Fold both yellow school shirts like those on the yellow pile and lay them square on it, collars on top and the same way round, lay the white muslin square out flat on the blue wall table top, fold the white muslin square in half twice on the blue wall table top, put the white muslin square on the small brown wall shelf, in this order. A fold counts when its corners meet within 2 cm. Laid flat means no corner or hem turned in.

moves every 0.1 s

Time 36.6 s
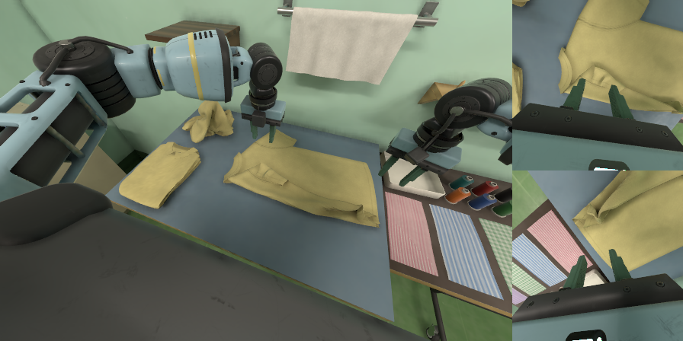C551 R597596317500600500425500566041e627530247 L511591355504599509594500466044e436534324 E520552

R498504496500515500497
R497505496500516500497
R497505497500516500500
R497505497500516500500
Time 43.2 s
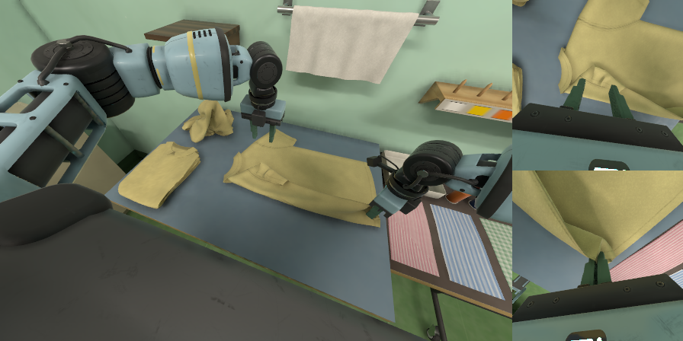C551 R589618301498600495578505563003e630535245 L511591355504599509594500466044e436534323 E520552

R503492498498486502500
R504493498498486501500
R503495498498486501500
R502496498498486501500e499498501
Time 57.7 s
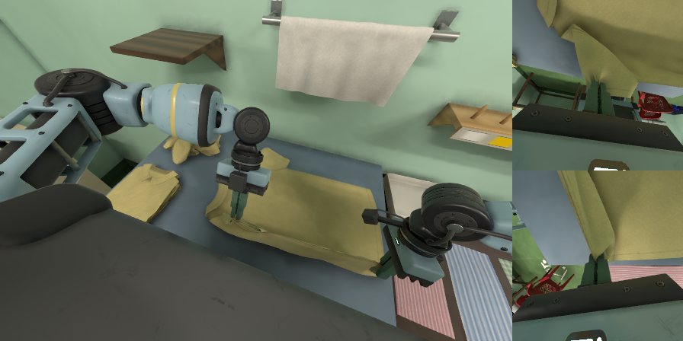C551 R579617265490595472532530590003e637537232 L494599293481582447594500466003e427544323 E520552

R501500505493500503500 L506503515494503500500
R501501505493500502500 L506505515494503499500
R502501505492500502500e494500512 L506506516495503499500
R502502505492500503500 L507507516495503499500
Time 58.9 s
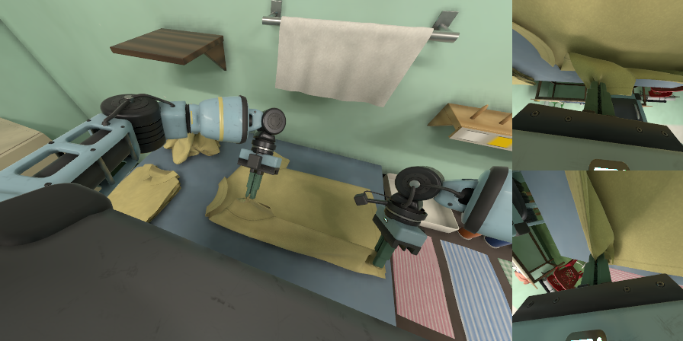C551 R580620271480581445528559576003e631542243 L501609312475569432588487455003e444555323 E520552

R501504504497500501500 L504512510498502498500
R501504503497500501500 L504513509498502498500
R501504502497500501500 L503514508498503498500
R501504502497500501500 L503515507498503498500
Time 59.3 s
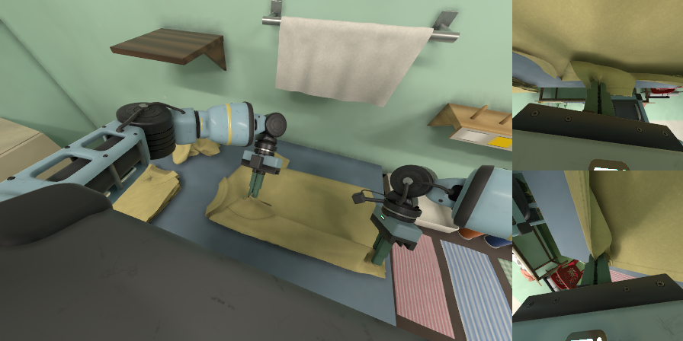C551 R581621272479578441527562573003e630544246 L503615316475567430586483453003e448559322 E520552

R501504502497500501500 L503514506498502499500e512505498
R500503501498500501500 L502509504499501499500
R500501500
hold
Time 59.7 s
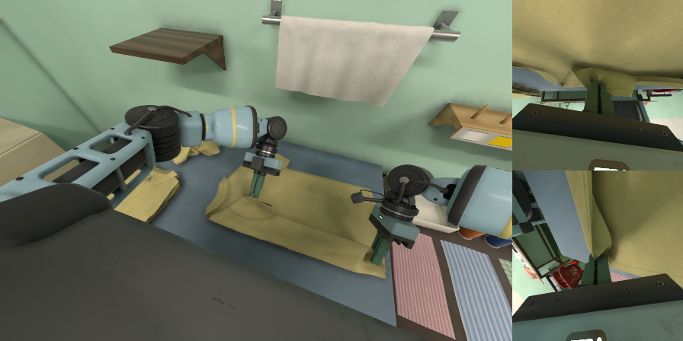C551 R581622272478576439526564572003e629546247 L504618317475566429586481452003e452561322 E520552

hold
hold
hold
R500503501 L502506505
R501505502 L504511510499500500500
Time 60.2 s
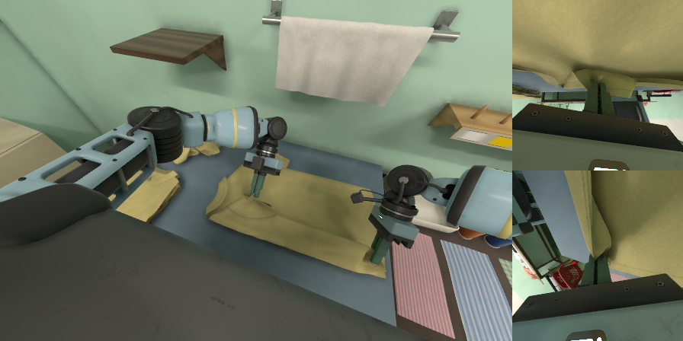C551 R581623272478577440526564572003e629546247 L504620319475566429586481452003e453561322 E520552

R501505503 L504513510498500501500
R501504502 L504511509
R501503502 L503507507
R501502502500500500510 L502504505499500500510
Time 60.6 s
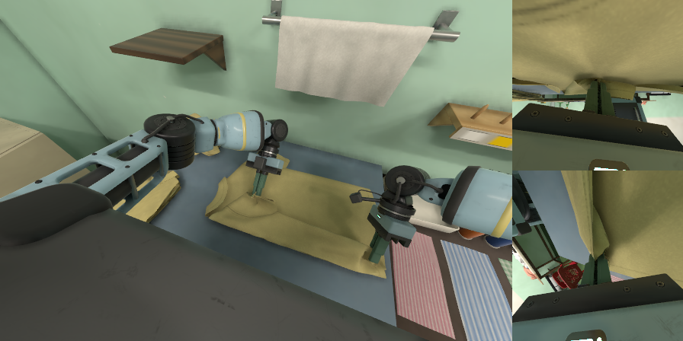C551 R582624273478577440526564572003e628547248 L506623322474564428586481452003e459564320 E520552

R500500502500500500507 L501503504
R500499501500500500511 L501502503500500500517
R500498501 L501500502
R501497502 L501499502
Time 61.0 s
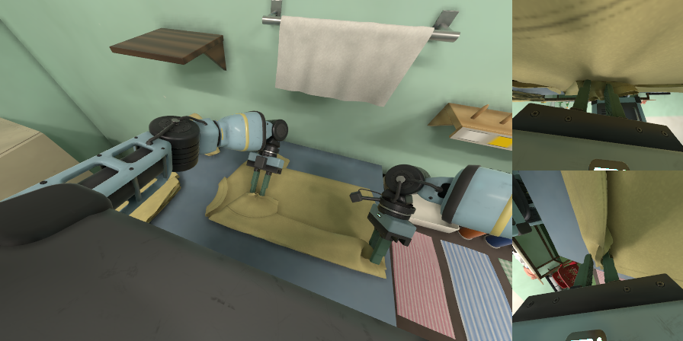C551 R582624274478577440526564572018e628547248 L506624323474564427586481453026e462565319 E520552

R502495505 L502499505
R503493508 L503498508500500500504
R504491511e495493507 L504496511
R505490513500500500504 L505495513
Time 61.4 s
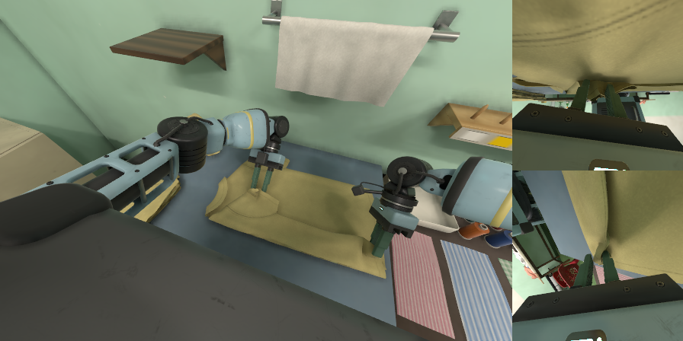C551 R583621278478577440526564572018e627545249 L508623327474564427586480453030e466565318 E520552

R505490514 L504495512e525492494
R504491513 L503495510500501501500e527489492
R504491513502500499500 L504493512503502498503e518485496
R505492513506500497500 L504494512507505494500
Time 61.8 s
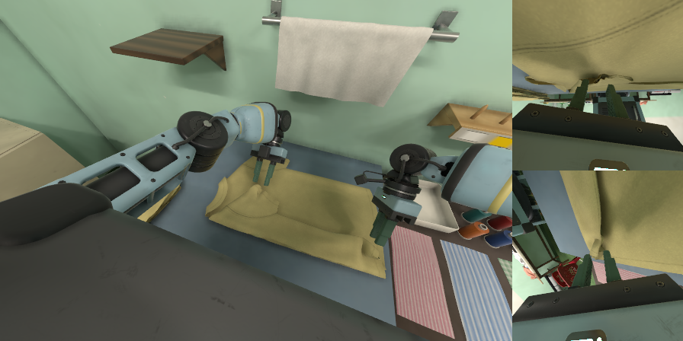C551 R585617284479578441527562574022e625543252 L509620332474566430584480450033e476561315 E520552

R505491514510500496505 L503493512510507492500
R505491514511500496500 L503492511510507492500
R505491514511500496500 L503491511510507492500
R505491515511500496500 L503491512511507491500
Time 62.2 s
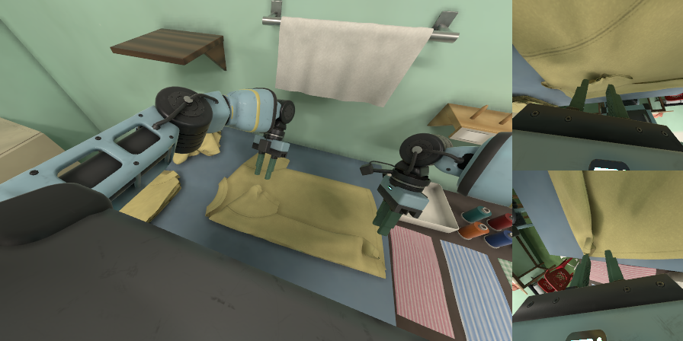C551 R587613290484588455530548583027e626539250 L511617337476579444575479438033e470551319 E520552

R504490515510500496505 L503489512511507491504
R504490515510500496500 L502487511510507491500
R504491515511500496503 L502487511510507492504
R505490515511500497500 L502486511510507492500
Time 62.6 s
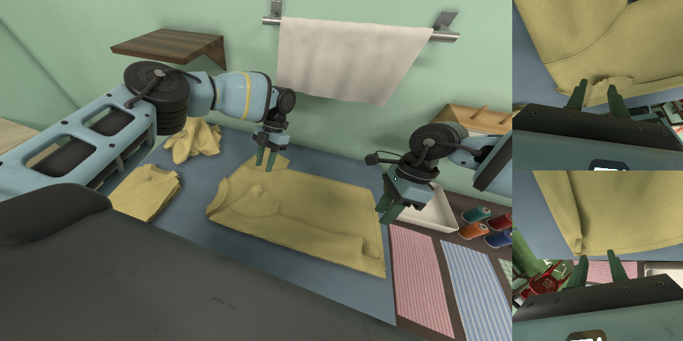C551 R589609297489595470532532589035e628534248 L512612342481590460565481427038e462542322 E520552

R504490515511500497500 L502484510510507491500e483477503
R504489515510500496500 L501483510510507491500
R503489514510500496505 L501483509510507492500
R504489515511500496500 L501483508510507492503
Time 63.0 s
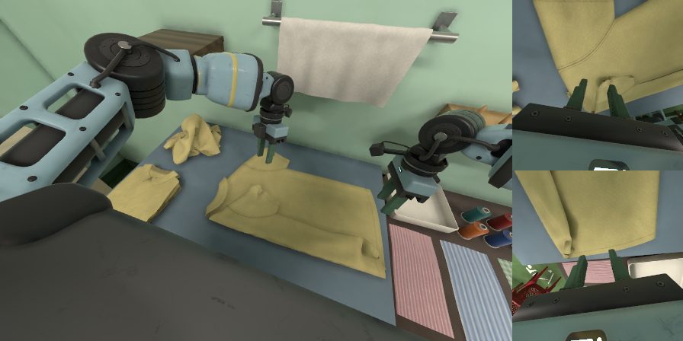C551 R591604304495599485534516593040e628531246 L512605346490596476554485417041e454533323 E520552

R503492511509500497500 L501485507508506493500
R501496505 L501492503
hold
hold
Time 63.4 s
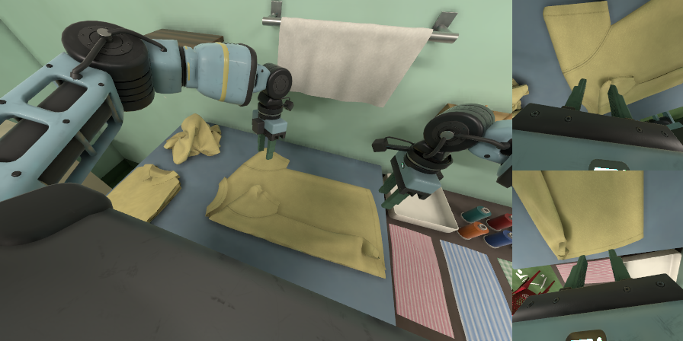C551 R591603306496600491534510594040e629530245 L512601348493598481550487415041e450529323 E520552

hold
R496503484496500501493
R493506469493500502486e506500491
R492508464492500503500e507499489
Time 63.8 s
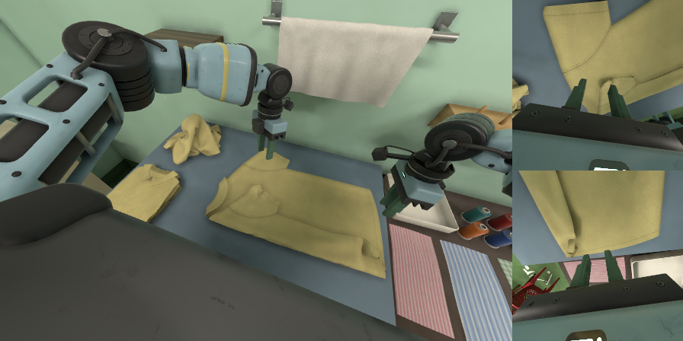C551 R590604297495599484534517593026e630530243 L512601347493598481551487415041e450529323 E520552

R492507466492500503494e506503491
R492508468491500503500e506506492
R492508471491500503493e505505493
R493510473491500503500
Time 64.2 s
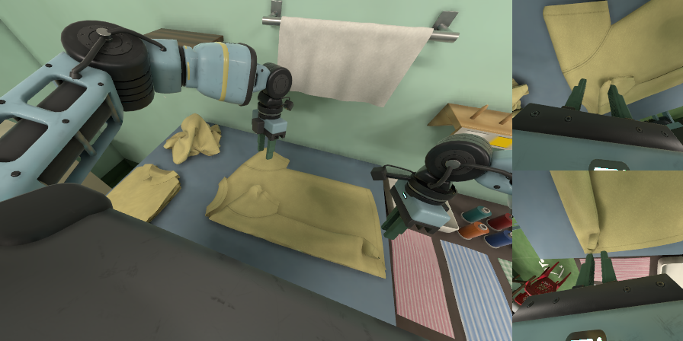C551 R586608284490595472533530590013e633531239 L512601348493598481551487415041e450530323 E520552

R494510476492500503495
R494511478492500503500
R494510481492500503493
R495511484491500503500
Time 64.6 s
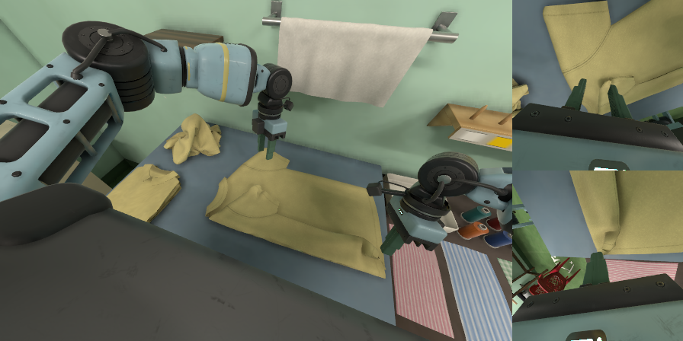C551 R583612274486591461531542585000e634535238 L512602348493598481551487415041e450530323 E520552

R496512486492500503500
R497513489495500502500
R497516492
R497518493
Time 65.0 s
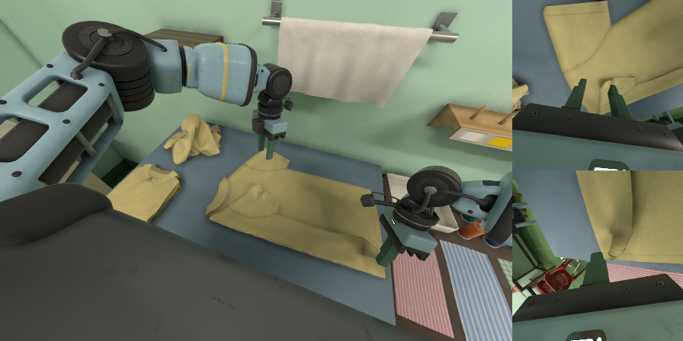C551 R582619270484588455530548582000e634539239 L512601348493598481551487415041e450529323 E520552

R498518494e500506501
R499516496e500504501
R499512498
R500508502
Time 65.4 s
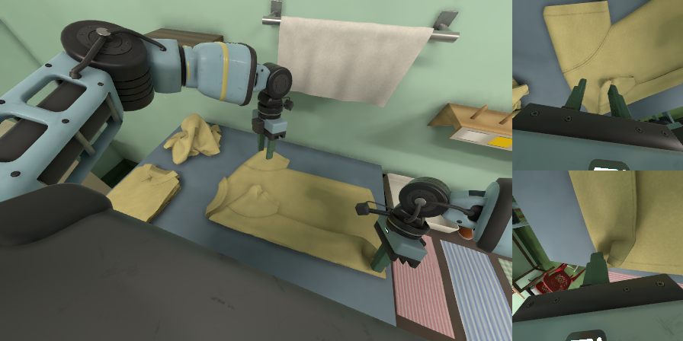C551 R581625268484588455530548582000e633542240 L512601347493598481551487415041e450529323 E520552

R502505506
R504503511
R505502514
R505502515
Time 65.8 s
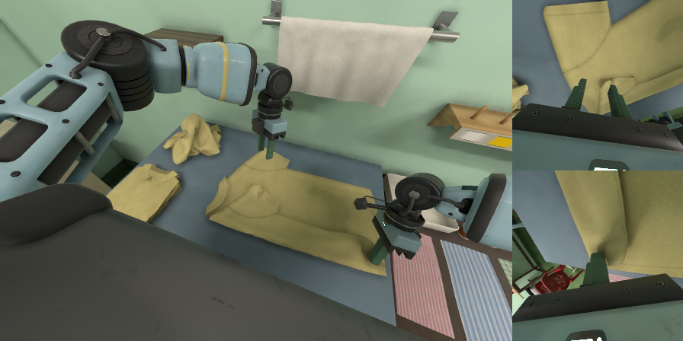C551 R583626273484588455530548582000e632543242 L512601347493598481551487415041e450529323 E520552

R505502515
R505501514
R505500513
R505500513
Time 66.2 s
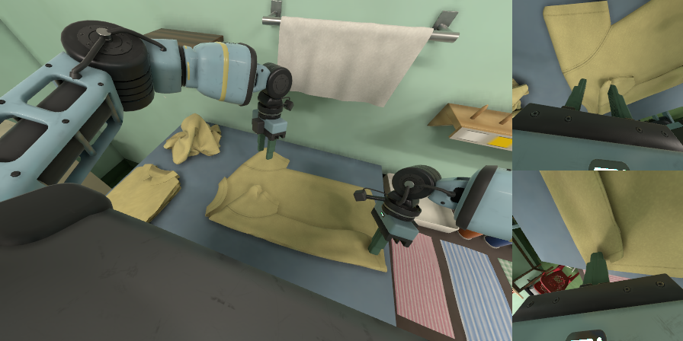C551 R585627279484588455530548582000e630544245 L512601347493598481551487415041e450529323 E520552

R505500513
R504501512
R504501512
R505500513
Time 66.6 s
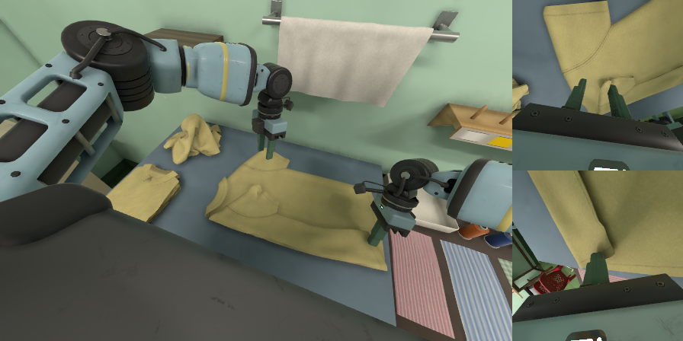C551 R588627285484588455530548582000e628545248 L512601347493598481551487415041e450529323 E520552

R505499514501500500510e494498508
R505498515504500499507
R505494516507500498507
R505489516507500497500
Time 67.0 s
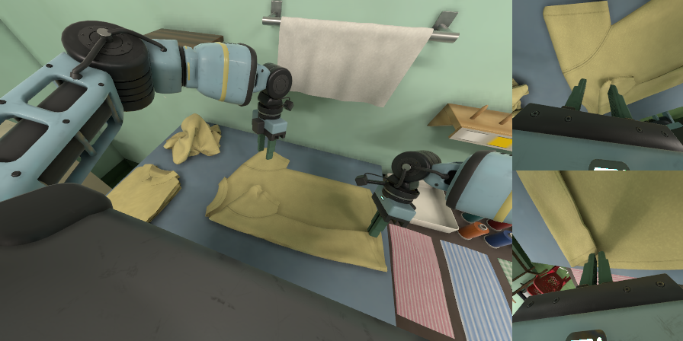C551 R590625291486591461531542585010e627543250 L512601347493598481551487415041e450529323 E520552

R505485516508500497510
R504483517508500497500
R504483517508500497505
R505484518508500497500
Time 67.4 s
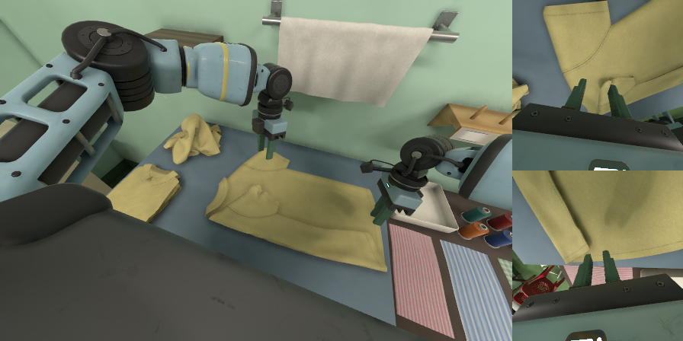C551 R592618299490595472532530590020e627539249 L512601347493598481551487415041e450529323 E520552

R505486518507500497505
R505489518507500497500
R504492518508500498505
R505493519508500498500
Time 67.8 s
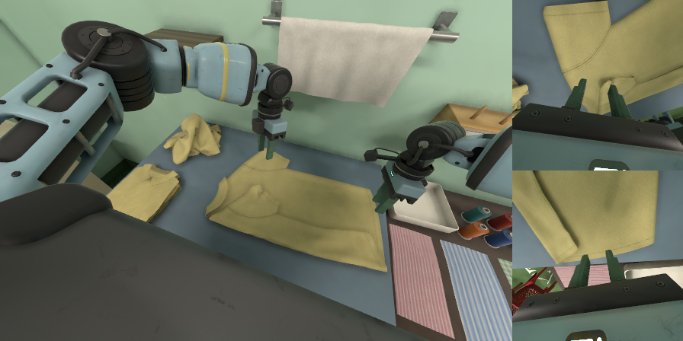C551 R594613307494598483533518593030e627536249 L512601347493598481551487415041e450529323 E520552

R505493519508500497505e497493503
R504494520508500497500e497492502
R504495519508500497505
R505496520508500497500
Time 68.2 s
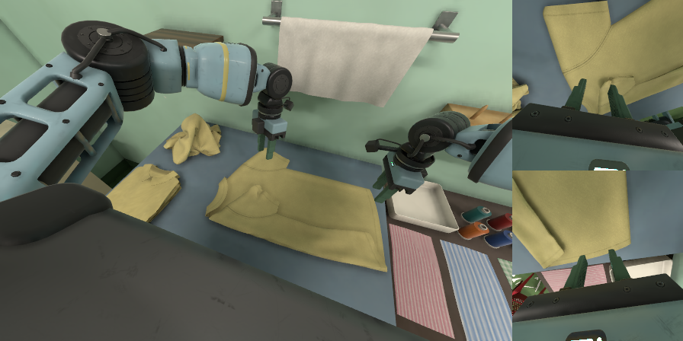C551 R596611316498600495534506594040e625533251 L512601347493598481551487415041e450529323 E520552

R504496519507500497500
R503498512
R501499504502500500500
R500500500501500500500
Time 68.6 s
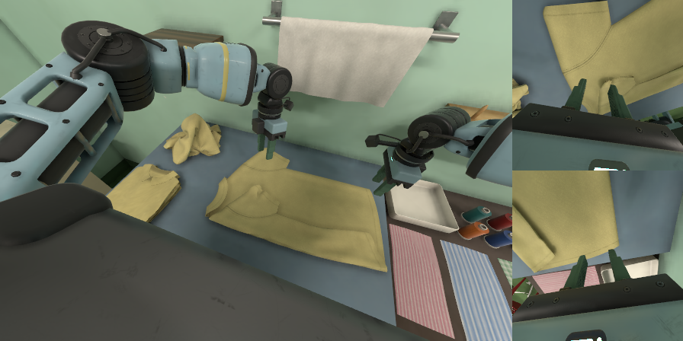C551 R597610320500600500534500594040e624533252 L512601347493598481551487415041e450529323 E520552

L500500500
R499501497500500500492
R494504481
R489506464500500500491
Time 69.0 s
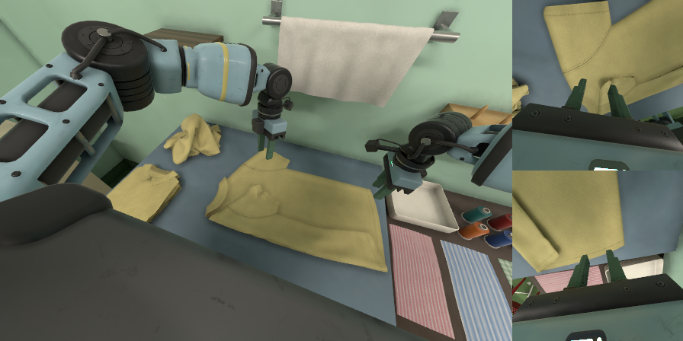C551 R595611314500600500534500594025e626533249 L512601347493598481551487415041e450529323 E520552

R488507457
R488507459500500500492e514496478
R489508463e510497483
R489508466499500500493
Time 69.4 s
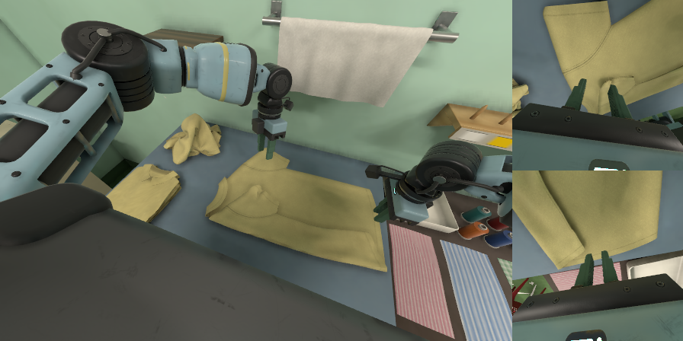C551 R590614297500600501534499594009e632531240 L512601347493598481551487415041e450529323 E520552

R491509470
R493508475500500500492
R494509479
R495509483
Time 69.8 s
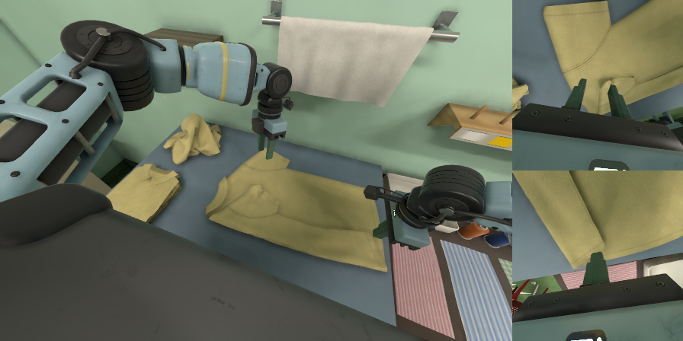C551 R587618286500600501534499594000e635533235 L512601347493598481551487415041e450529323 E520552

R497510488
R497511491
R498513493
R499513495
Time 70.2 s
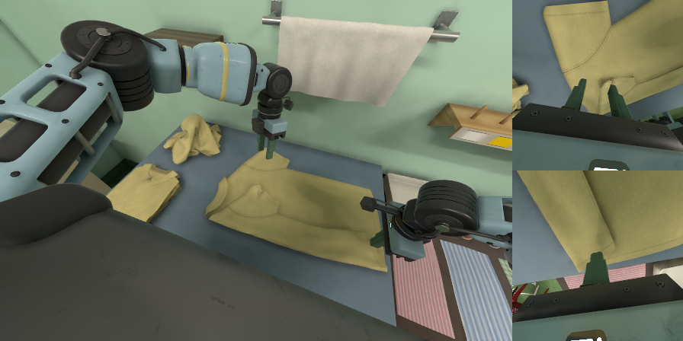C551 R586623283500600500534499594000e636536234 L512601347493598481551487415041e450529323 E520552

R499513495e500503501
R499512495
R498509496
R498506494
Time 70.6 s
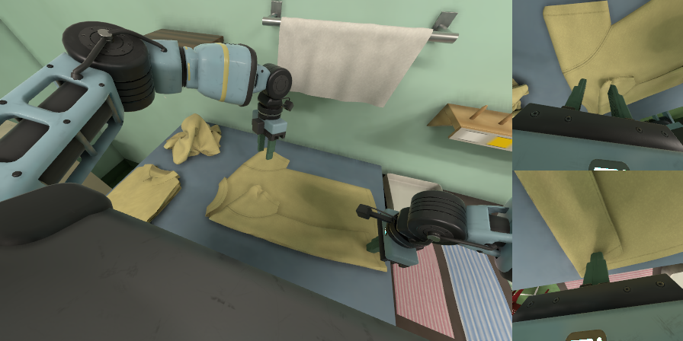C551 R585628281500600500534500594000e636538235 L512602348493598481551487415041e450530323 E520552

R498503493
R498501491
R497500490
R497500489
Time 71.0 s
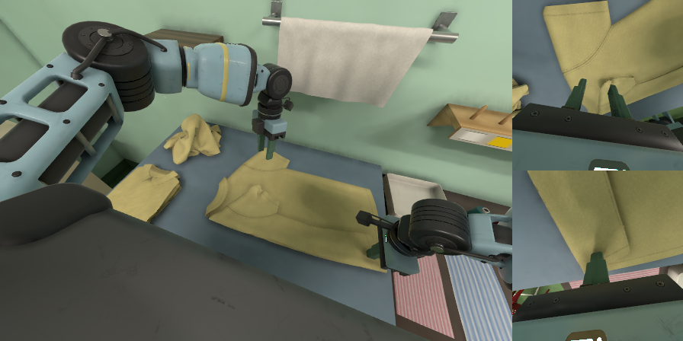C551 R584628277500600500534499594000e637539233 L512602348493598481551487415041e450530323 E520552

R497500489
R497500489
R497500490
R497501491
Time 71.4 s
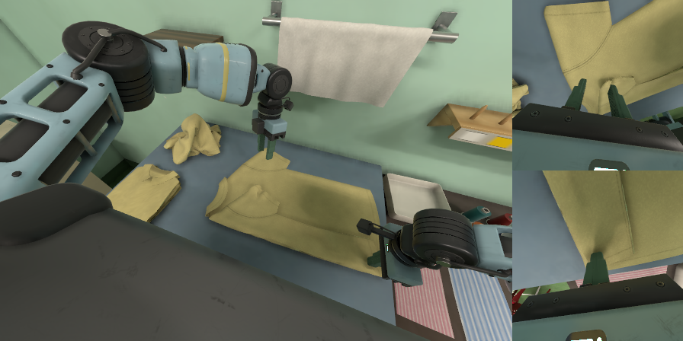C551 R582628272500600500534499594000e638539231 L512602348493598481551487415041e450530323 E520552

R498501494
R499500496
R499496498
R499492499
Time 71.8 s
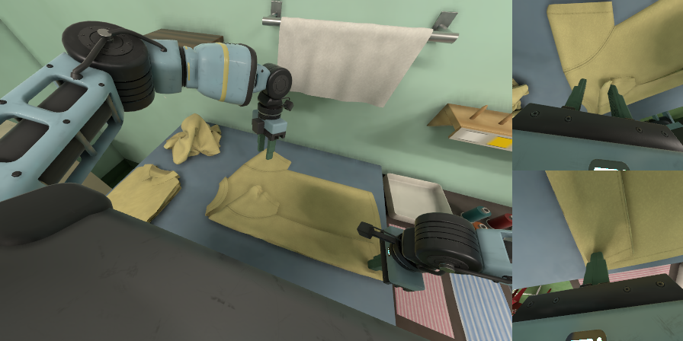C551 R582627270500600500534500594000e638539230 L512602348493598481551487415041e450530323 E520552

R500488500e500492498
R501484500e501489496
R500483500e501490496
R500483501499500500510e501493496
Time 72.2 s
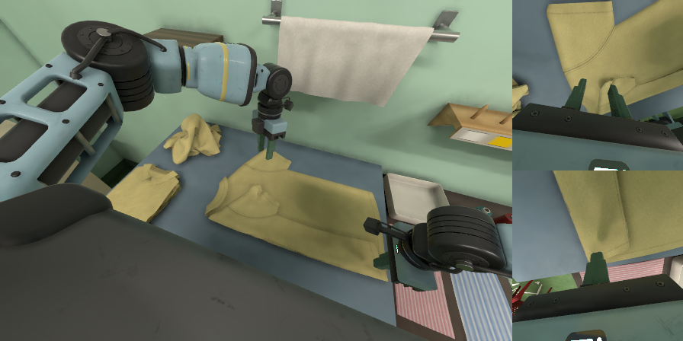C551 R582620270500600500534500594000e639535228 L512601347493598481551487415041e450529323 E520552

R502484505500500500509e500493497
R503487510500500500515e499491501
R504489516
R506488524500500500509
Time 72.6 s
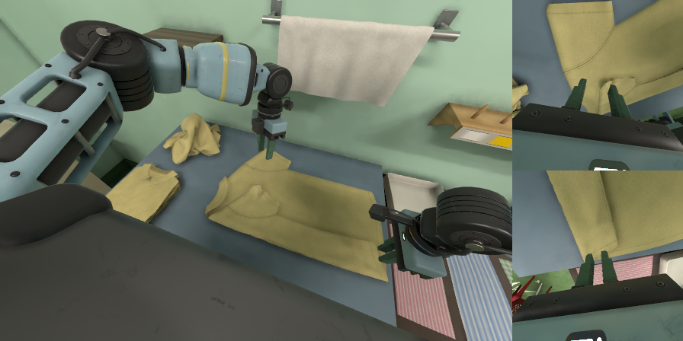C551 R583614276500600500534500594022e638532229 L512601347493598481551487415041e450529323 E520552

R509488531
R510490534500500500507
R511490539e492494516
R511490539e490493518
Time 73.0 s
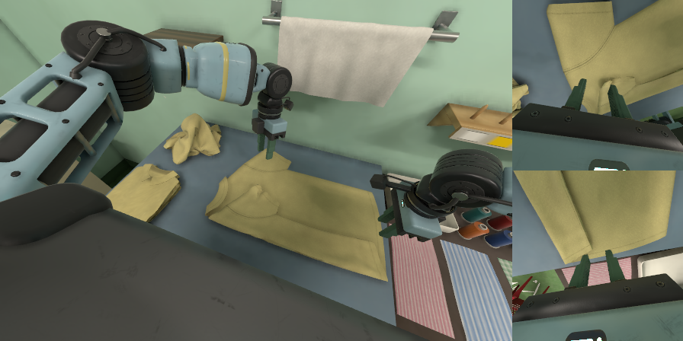C551 R588610292500600500534500594030e635530235 L512601348493598481551487415041e450530323 E520552

R507494525
R502499508
hold
hold
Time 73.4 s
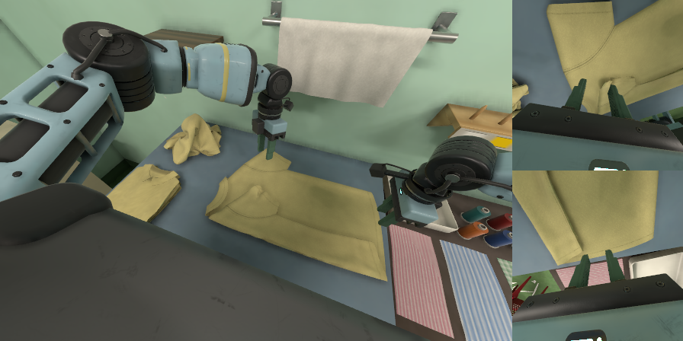C551 R589609296500600500534500594030e633529238 L512602348493598481551487415041e450530323 E520552

R502501504 L500504501501506499497
R504502508 L500509502502513498500
R504503510 L501511502503515497500
R504504510 L502510502503514497500
